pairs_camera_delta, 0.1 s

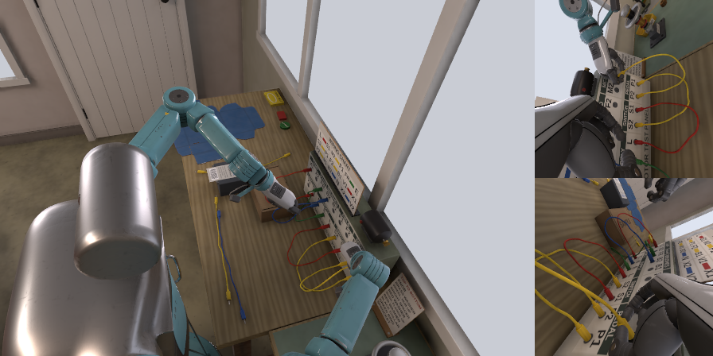R 257 259 997, 32 57 75, -27 -71 65, 2, tips 17 35 106, 18 58 107, 6 46 62. L 56 94 1051, 15 40 90, -88 -36 31, 7, tips 18 -31 107, 18 -63 108, 6 -43 74. Base. Camera 1800, 3 -68 -73

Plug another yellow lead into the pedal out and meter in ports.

R: position x=+5 y=+0 z=+0 rotation rx=+0.0 ry=+0.0 rz=-0.1 grip=-2 thumb thumb_x=+1 thumb_y=+6 thumb_z=-3 index index_x=+2 index_y=-8 index_z=-4 middle middle_x=+0 middle_y=+0 middle_z=+0 | L: position x=+0 y=+0 z=+0 grip=-1 thumb thumb_x=+0 thumb_y=+0 thumb_z=+0 index index_x=+0 index_y=+0 index_z=+0 middle middle_x=+0 middle_y=+0 middle_z=+0 | base forward=+0 left=+0 turn_left=+0.0
